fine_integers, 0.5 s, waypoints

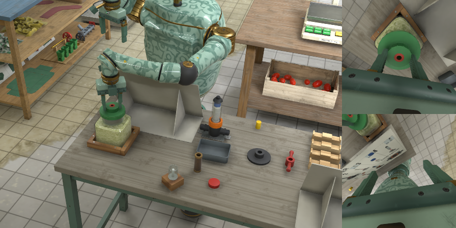R 400 -99 1173, 0 0 -100, 0 -100 0, 110. L 573 51 975, 0 0 -100, -81 59 0, 52. Base. Camera 1589 1124 2009, -64 -49 -59, -62 78 3
39981,-9882,117300,-31412,2,17,11000,57338,5131,97452,14218,-28005,-27,5154,0,0,0

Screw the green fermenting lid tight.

39999,-9854,117289,-31415,0,14,11000,57341,5146,97499,14371,-27889,97,7754,2,5,1
